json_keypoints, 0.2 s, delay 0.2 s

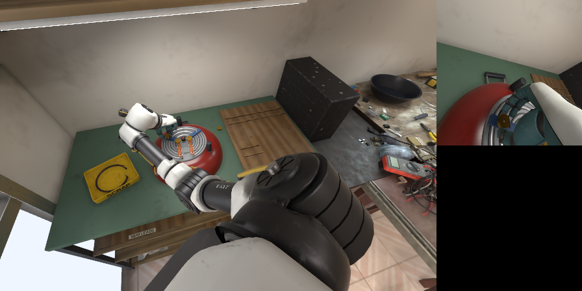R 563 -344 134, -1 0 -100, 33 -95 -1, 27, tips 16 26 124, 24 68 125, 6 67 125, -10 43 57, -22 41 52. Base. Head -51 51. Camera 40 -62 732, 40 -49 -78, -78 -63 0
{"arm": {"points": [564.2, -344.1, 253.6, 555.2, -321.3, 133.8, 570.6, -365.8, 133.5], "thumb": [15.7, 25.5, 124.1], "index": [24.4, 67.8, 125.4], "middle": [6.0, 67.2, 124.7], "ring": [-10.0, 42.5, 56.5], "little": [-21.9, 40.7, 51.7]}, "base": [0.0, 0.0, 0.000], "head": [-0.890, 0.888]}

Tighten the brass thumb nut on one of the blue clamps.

{"arm": {"points": [563.9, -343.5, 256.0, 540.8, -335.9, 136.1, 585.5, -351.5, 135.9], "thumb": [14.7, 25.6, 124.2], "index": [23.4, 68.4, 125.4], "middle": [5.9, 67.2, 124.6], "ring": [-9.9, 38.9, 63.4], "little": [-20.8, 39.1, 56.3]}, "base": [0.0, 0.1, 0.000]}
